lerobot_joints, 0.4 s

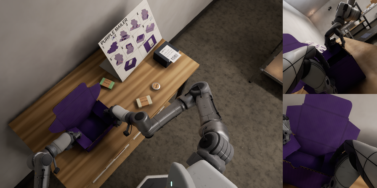R joints 34 52 -69 127 -9 -66 103, 572 -113 64, 32 32 -89, 95 -8 31, 40, tips 12 10 132, 15 85 134, 7 47 80, -11 44 70. L joints 42 44 -41 95 109 -54 -56, 616 76 57, 1 -45 -90, -2 90 -45, 11, tips 17 -31 122, 18 -69 123, 7 -47 72, -11 -45 64. Torso joints 784. Base. Camera 170 115 1303, 27 -33 -90, -74 -67 2
{"right_j1.pos": 34.3, "right_j2.pos": 51.5, "right_j3.pos": -69.0, "right_j4.pos": 126.9, "right_j5.pos": -8.7, "right_j6.pos": -66.1, "right_j7.pos": 102.5, "right_grip.pos": 39, "right_thumb_x.pos": 12.0, "right_thumb_y.pos": 9.5, "right_thumb_z.pos": 132.3, "right_index_x.pos": 15.5, "right_index_y.pos": 85.1, "right_index_z.pos": 134.1, "right_middle_x.pos": 6.9, "right_middle_y.pos": 47.2, "right_middle_z.pos": 80.2, "right_ring_x.pos": -10.6, "right_ring_y.pos": 43.9, "right_ring_z.pos": 70.3, "left_j1.pos": 42.4, "left_j2.pos": 43.6, "left_j3.pos": -41.4, "left_j4.pos": 95.5, "left_j5.pos": 108.7, "left_j6.pos": -54.4, "left_j7.pos": -56.2, "left_grip.pos": 10, "left_thumb_x.pos": 16.5, "left_thumb_y.pos": -31.0, "left_thumb_z.pos": 121.7, "left_index_x.pos": 18.1, "left_index_y.pos": -68.7, "left_index_z.pos": 123.4, "left_middle_x.pos": 6.8, "left_middle_y.pos": -47.1, "left_middle_z.pos": 72.2, "left_ring_x.pos": -11.0, "left_ring_y.pos": -44.9, "left_ring_z.pos": 64.2, "t1.pos": 783.6, "forward.pos": 0.0, "left.pos": 0.0, "turn_left.pos": 0.0}

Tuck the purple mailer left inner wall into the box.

{"right_j1.pos": 33.8, "right_j2.pos": 51.4, "right_j3.pos": -68.9, "right_j4.pos": 125.9, "right_j5.pos": -8.9, "right_j6.pos": -65.2, "right_j7.pos": 103.1, "right_grip.pos": 43, "right_thumb_x.pos": 12.0, "right_thumb_y.pos": 10.2, "right_thumb_z.pos": 132.7, "right_index_x.pos": 15.8, "right_index_y.pos": 95.8, "right_index_z.pos": 134.1, "right_middle_x.pos": 6.9, "right_middle_y.pos": 47.2, "right_middle_z.pos": 79.9, "right_ring_x.pos": -11.5, "right_ring_y.pos": 42.8, "right_ring_z.pos": 72.4, "left_j1.pos": 43.4, "left_j2.pos": 42.7, "left_j3.pos": -44.1, "left_j4.pos": 94.4, "left_j5.pos": 105.6, "left_j6.pos": -54.4, "left_j7.pos": -54.5, "left_grip.pos": 10, "left_thumb_x.pos": 16.0, "left_thumb_y.pos": -31.5, "left_thumb_z.pos": 121.6, "left_index_x.pos": 18.1, "left_index_y.pos": -68.3, "left_index_z.pos": 123.1, "left_middle_x.pos": 6.8, "left_middle_y.pos": -47.2, "left_middle_z.pos": 75.7, "left_ring_x.pos": -10.9, "left_ring_y.pos": -44.0, "left_ring_z.pos": 67.7, "t1.pos": 782.9, "forward.pos": 0.0, "left.pos": 0.0, "turn_left.pos": 0.0}
